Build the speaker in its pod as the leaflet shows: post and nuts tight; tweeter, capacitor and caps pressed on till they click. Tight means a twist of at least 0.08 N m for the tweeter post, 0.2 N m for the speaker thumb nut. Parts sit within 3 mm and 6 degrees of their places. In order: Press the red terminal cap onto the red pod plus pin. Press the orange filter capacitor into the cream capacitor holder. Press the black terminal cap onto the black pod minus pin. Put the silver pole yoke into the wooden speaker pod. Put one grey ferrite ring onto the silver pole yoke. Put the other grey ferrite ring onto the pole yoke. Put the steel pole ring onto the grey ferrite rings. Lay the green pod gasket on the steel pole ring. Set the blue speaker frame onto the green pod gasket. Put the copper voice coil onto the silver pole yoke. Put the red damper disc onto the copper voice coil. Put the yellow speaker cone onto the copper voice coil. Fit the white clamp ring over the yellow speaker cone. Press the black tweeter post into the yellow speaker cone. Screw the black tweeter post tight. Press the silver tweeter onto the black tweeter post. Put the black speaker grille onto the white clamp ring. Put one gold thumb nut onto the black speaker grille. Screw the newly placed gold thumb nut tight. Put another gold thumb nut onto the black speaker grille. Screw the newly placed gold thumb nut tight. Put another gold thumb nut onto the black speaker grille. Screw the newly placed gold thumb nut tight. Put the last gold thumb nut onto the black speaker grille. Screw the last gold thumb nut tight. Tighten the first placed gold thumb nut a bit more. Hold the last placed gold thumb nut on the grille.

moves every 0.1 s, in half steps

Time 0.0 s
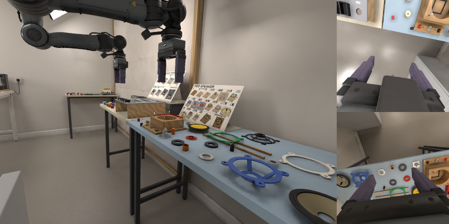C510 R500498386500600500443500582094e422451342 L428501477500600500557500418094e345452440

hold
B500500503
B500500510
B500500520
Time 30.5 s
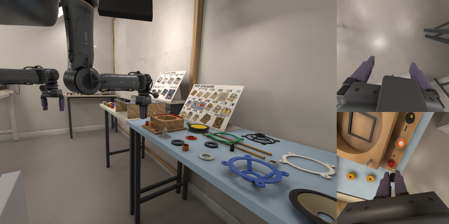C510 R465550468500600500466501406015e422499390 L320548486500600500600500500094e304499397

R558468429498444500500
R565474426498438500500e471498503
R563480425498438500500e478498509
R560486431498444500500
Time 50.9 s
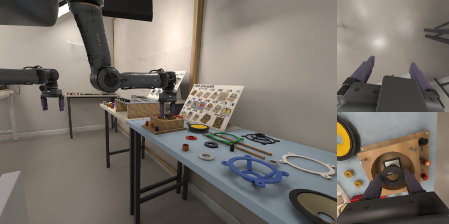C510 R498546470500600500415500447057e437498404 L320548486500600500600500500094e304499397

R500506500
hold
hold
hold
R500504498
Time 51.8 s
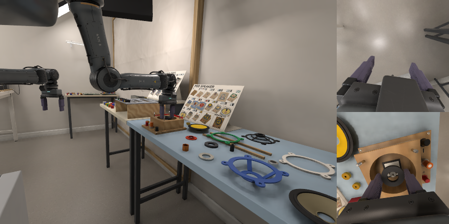C510 R498549469500600500415500447057e437498403 L320548486500600500600500500094e304499397

R500510500
R502510500
R500510500
R500510500
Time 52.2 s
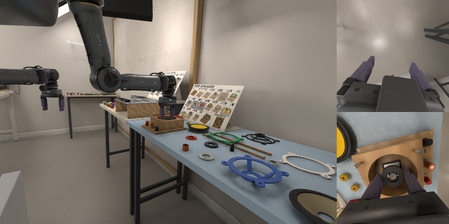C510 R498551469500600500415500447057e438498403 L320548486500600500600500500094e304499397

R500510500
R500510500
R500510500
R500510500
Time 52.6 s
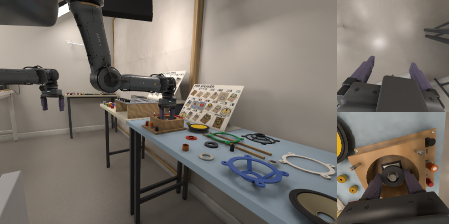C510 R498554469500600500415500447057e438498403 L320548486500600500600500500094e304499397

R500510500
R502508500
R502508500
R500510500
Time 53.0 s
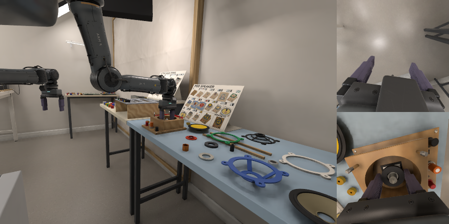C510 R498556470500600500415500447057e438498403 L320548486500600500600500500094e304499397

R500510500
R500510500
R500510500
R500510500
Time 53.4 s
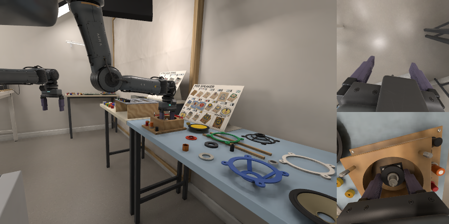C510 R498558470500600500416500447057e439498402 L320548486500600500600500500094e304499397

R500508500
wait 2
R500502500500500500510
R500502500500500500508
hold
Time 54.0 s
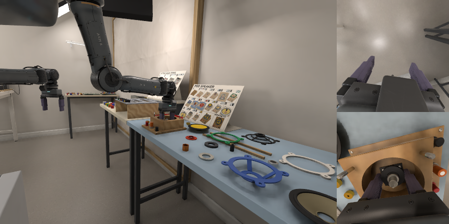C510 R498559470500600500416500446058e439498402 L320548486500600500600500500094e304499397

hold
R500498500
R500486500
R500470500500500500509
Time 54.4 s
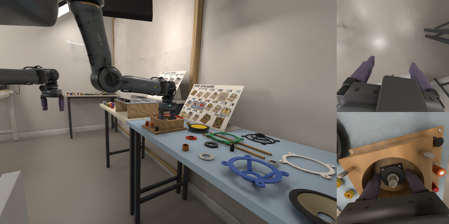C510 R498558470500600500416500447065e439498402 L320548486500600500600500500094e304499397

R500446500
R500426500
R502426498
R507436493
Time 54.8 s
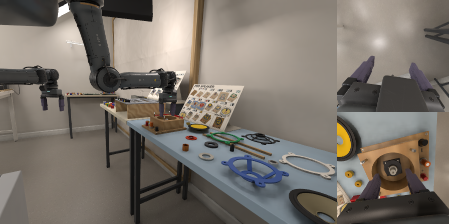C510 R499544469500600500416500447065e437498404 L320548486500600500600500500094e304499397

R521454473
R536472451500498500500
R551490433500496500500
R561504423498494500500
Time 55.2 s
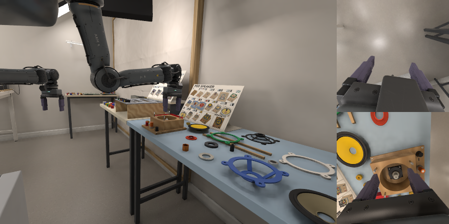C510 R506537460500600501416500445074e437498404 L320548486500600500600500500094e304499397

R566512420498494500500
R566520420500496500500
R564524421500496500500
R562526421500496500500
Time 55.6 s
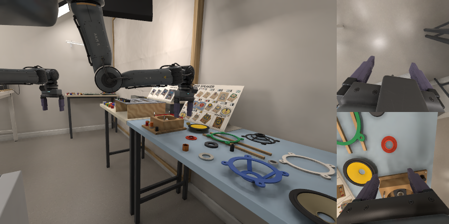C510 R519540444500600500418500442074e441497402 L320548486500600500600500500094e304499397

R561528423500496500500
R564528421498496498500
R564528421498496498500
R561526423500496500500
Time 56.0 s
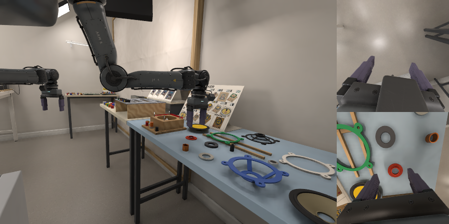C510 R533546426500600500420500440074e450496398 L320548486500600500600500500094e304499397

R556524428500496500500
R551522437500496498500
R538522454
R523520469
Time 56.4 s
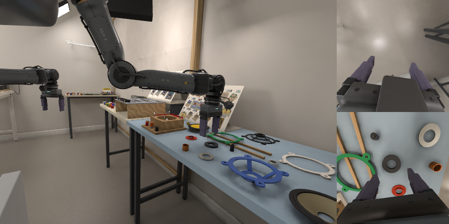C510 R546553410500600500422500437074e459493393 L320548486500600500600500500094e304499397

R511518484
R503514496
R500508500
hold
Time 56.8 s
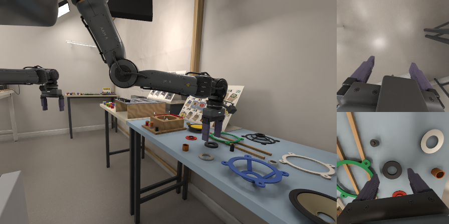C510 R548556408500600500422500437074e460492392 L320548486500600500600500500094e304499397

hold
hold
R502510500
R502522500500498500500
R504528499
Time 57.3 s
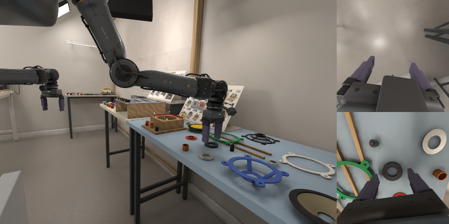C510 R548558408500600500423500437074e461492391 L320548486500600500600500500094e304499397

R504528499
R502522500
R500514502
R500506502
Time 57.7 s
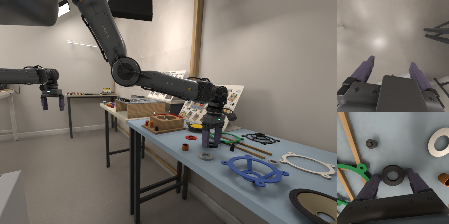C510 R549563408500600500423500437074e462492390 L320548486500600500600500500094e304499397

R500502500
hold
R498500500500500500460
R500500500500500500460
R500500500500500500460
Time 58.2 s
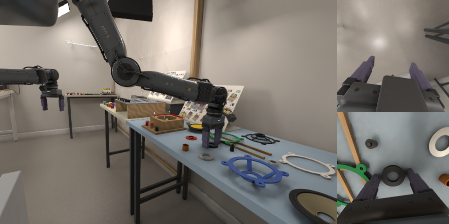C510 R548563408500600500423500437073e462492390 L320548486500600500600500500094e304499397

hold
R500500500500500500460
R500500500500500500490
R500500500500500500490
R500500500500500500490
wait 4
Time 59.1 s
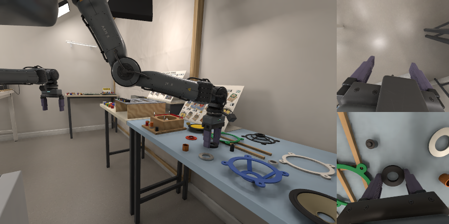C510 R548563408500600500423500437057e462492390 L320548486500600500600500500094e304499397

R500488500
R498474500
R495458507
R485450520
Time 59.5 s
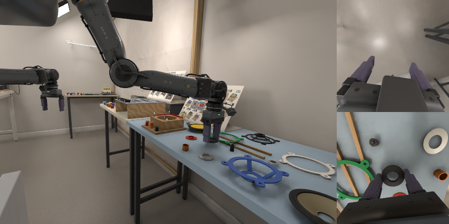C510 R547556409501600500423501437057e461492391 L320548486500600500600500500094e304499397

R469452541
R451462561
R441468573
R439472575
